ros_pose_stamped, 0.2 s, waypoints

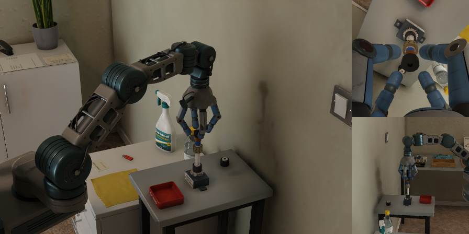R 552 -186 212, 0 0 -100, 53 85 0, 45, tips 0 -32 158, 32 0 157, 0 32 157, -32 0 157. Base. Camera -509 -1151 1028, 62 63 -47, 71 -70 1
pose: {position: {x: 0.5522, y: -0.1856, z: 0.2116}, orientation: {x: 0.277, y: 0.961, z: 0.000, w: 0.001}}
gripper: {position: 0.0448}
thumb: {thumb_x: 0.0000, thumb_y: -0.0319, thumb_z: 0.1575}
index: {index_x: 0.0317, index_y: 0.0000, index_z: 0.1574}
middle: {middle_x: 0.0000, middle_y: 0.0319, middle_z: 0.1574}
ring: {ring_x: -0.0317, ring_y: 0.0000, ring_z: 0.1575}
base: {forward: 0.0000, left: 0.0000, turn_left: 0.000}

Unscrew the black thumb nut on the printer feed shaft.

pose: {position: {x: 0.5520, y: -0.1857, z: 0.2105}, orientation: {x: 0.497, y: 0.868, z: 0.000, w: 0.001}}
gripper: {position: 0.0452}
thumb: {thumb_x: 0.0000, thumb_y: -0.0321, thumb_z: 0.1576}
index: {index_x: 0.0322, index_y: 0.0000, index_z: 0.1575}
middle: {middle_x: 0.0000, middle_y: 0.0320, middle_z: 0.1573}
ring: {ring_x: -0.0318, ring_y: 0.0000, ring_z: 0.1576}
base: {forward: 0.0001, left: 0.0000, turn_left: 0.000}
